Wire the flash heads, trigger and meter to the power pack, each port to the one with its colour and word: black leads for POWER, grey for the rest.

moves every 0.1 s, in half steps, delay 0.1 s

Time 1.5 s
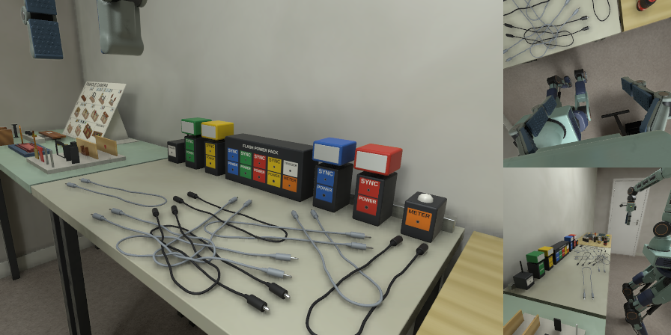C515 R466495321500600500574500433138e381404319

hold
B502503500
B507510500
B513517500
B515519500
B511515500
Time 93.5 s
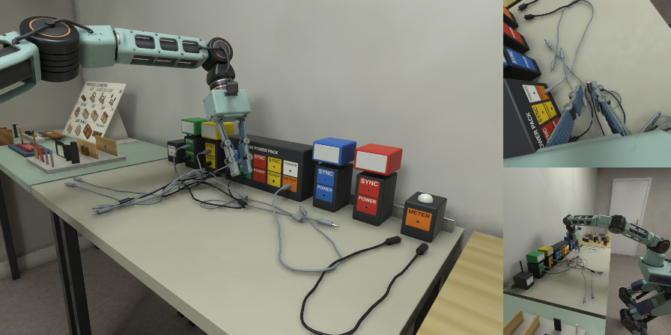C515 R496550439524590464416500445022e409488410

hold
hold
R500508500
R500520500
R501536499500502500500
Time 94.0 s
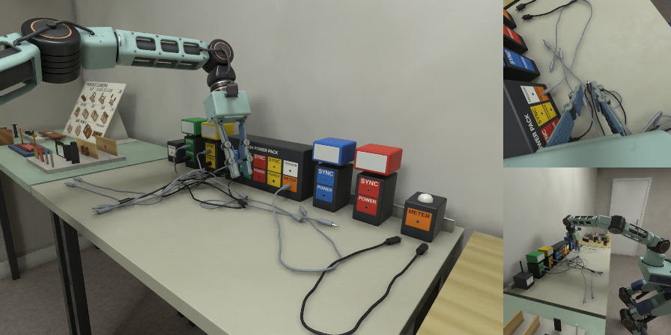C515 R496551439523591464416500446022e409488411

R503546497500504500500
R503550497
R501548499500502500500e496526510
R500542500
R500532500
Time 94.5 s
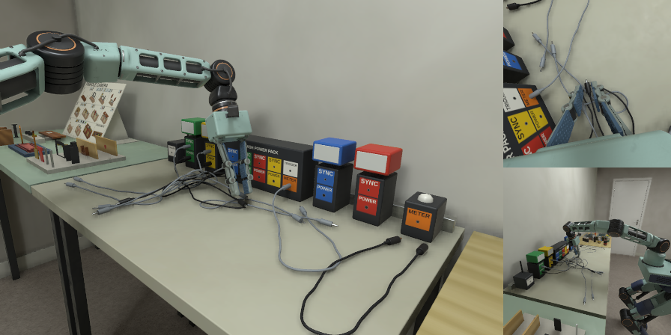C515 R496564438522590464415500448022e409494413

R500522500
R499514501
R499506501
R500502500
hold
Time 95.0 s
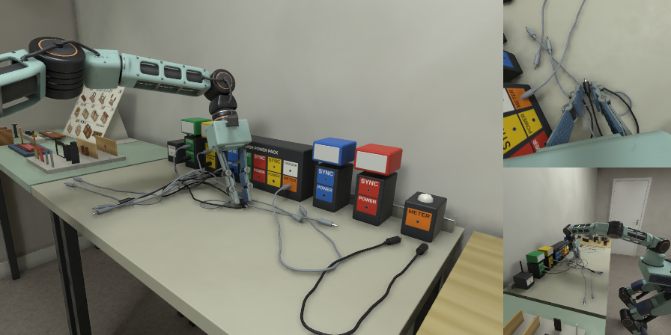C515 R496568438522591464415500448022e409496413

hold
R500500500500500500478
hold
hold
hold
hold
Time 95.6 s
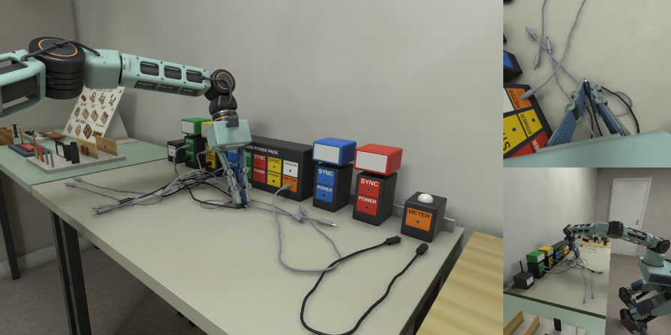C515 R496568438522591464415500448013e409496413

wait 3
R500498500
R500494500
R500486500500498500500
R500476500500490500500
R501466501500480500500
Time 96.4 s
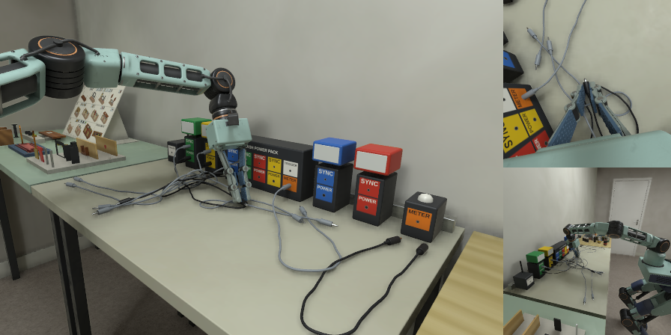C515 R496567438522591464415500447013e409495413

R504460504499466499500
R507460507499456499500
R509462508499448499500
R509462508499444499500
R509462508499442499500
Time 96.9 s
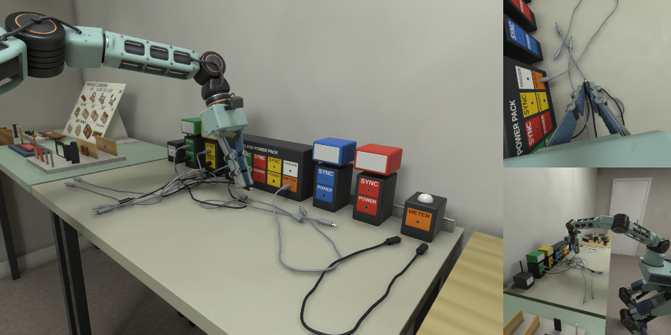C515 R497557440533590473437500422013e401484411

R510464509500442500500e473444473
R510470509500442500500
R512476511500442497500
R513490512500442497500
R516502515500442500500
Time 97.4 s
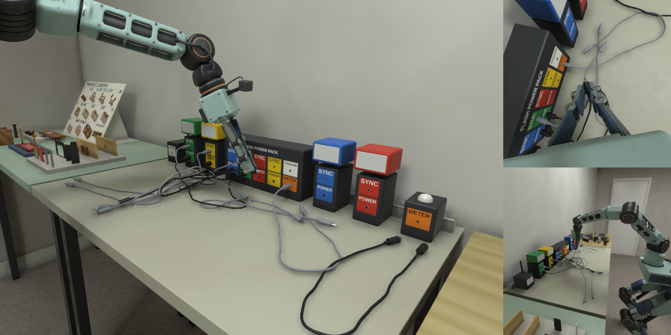C515 R500548442544590494487500401013e395469403

R521514516500442500500
R519522517501442499500
R519528517501442499500
R518528516501442499500
R518530516500444500500
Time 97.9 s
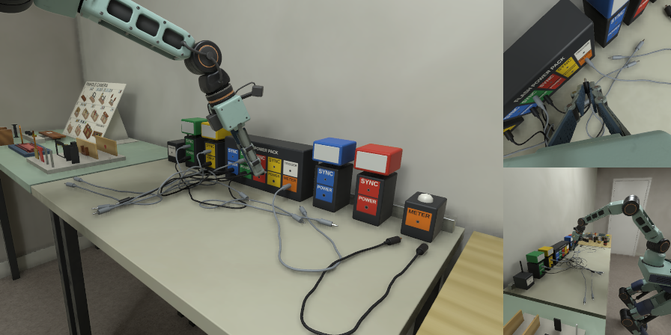C515 R505553447542589517540499408013e404460393

R516530515500450500500
R515528513501460499500
R513522515503472500500
R511516512501486501500
R507512507500494500500
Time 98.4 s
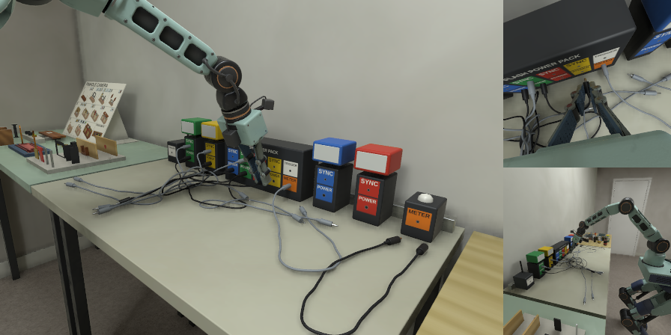C515 R509560451532589533573499432013e420460386

R503504503
R501500501
hold
hold
R503500503
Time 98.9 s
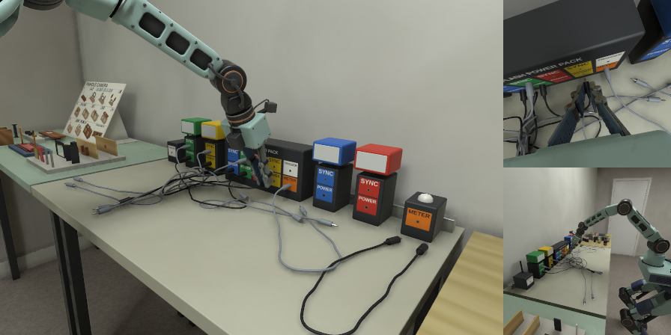C515 R510562452531589534575499434013e422461386

R506500508
R511502512
R512500514
R512500511
R512498511
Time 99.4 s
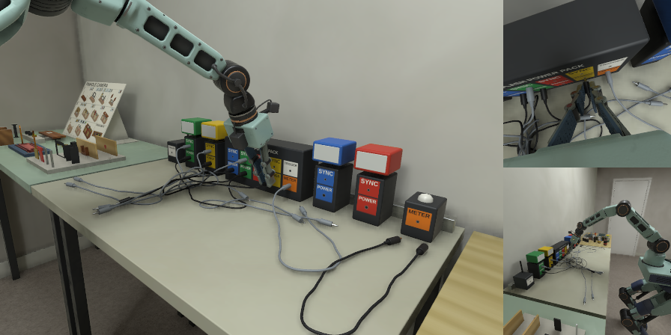C515 R512562454531589533575499434013e423463388

R515498516
R516498518
hold
hold
R506498505
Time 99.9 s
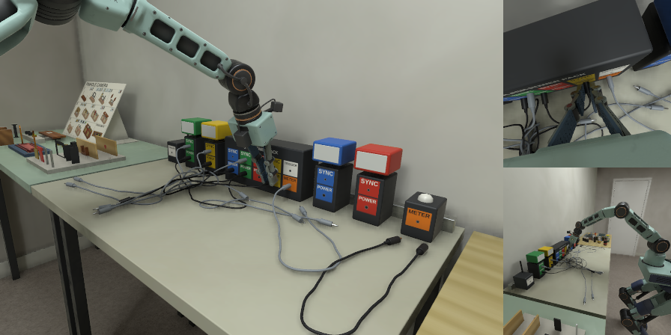C515 R514562456530590532575499434013e424466389

R503500503
R499500499
R498500496
hold
hold
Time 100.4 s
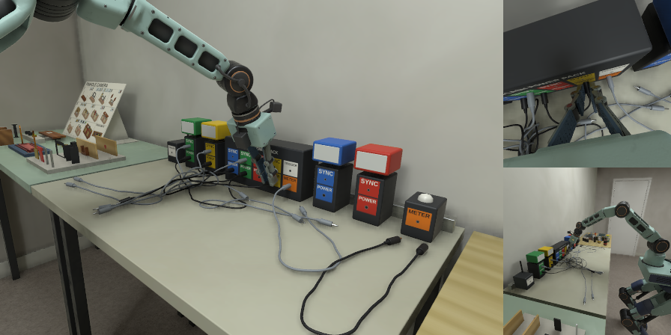C515 R514562456531589534575499434013e424465388

R498500496499500501510
R498500496499500501509
hold
hold
R497498500
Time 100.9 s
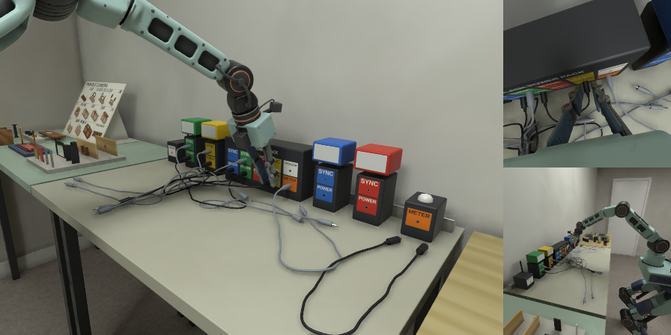C515 R513562455531589533575499434022e424465388

R497494497
R494490495
R490482491500506500500e477486501
R487474488500514500500
R484472491500526500500
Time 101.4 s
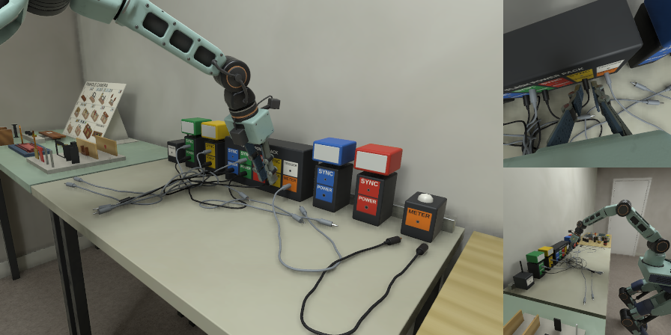C515 R512559454532589533573499431022e422463388

R484474491499538501500
R481480497497548503500
R483484498497556503500
R482486499497560503500
R480484498497560503500
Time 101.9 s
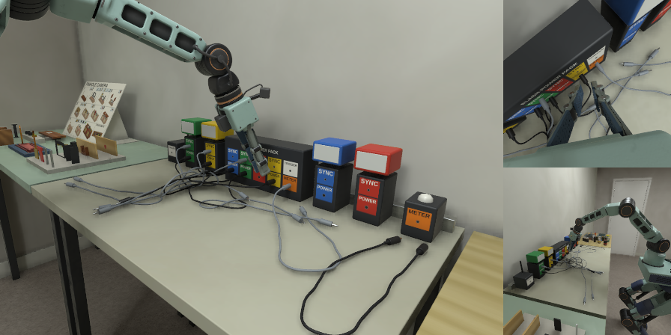C515 R507553452540590517539500408022e409463395

R481486497499560504500
R482488499499560504500
R483488498500560503500
R480486498500560503500
R481486497500560503500
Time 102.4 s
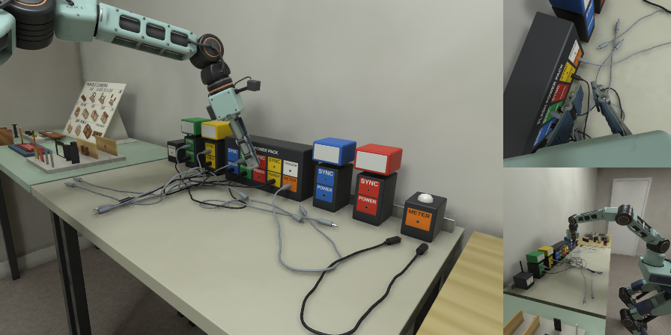C515 R502549452540591493484500401022e402474405

R483488495502560504500
R483492495502558504500
R484494497502558504500
R486502498503552503500
R490506496503544503500
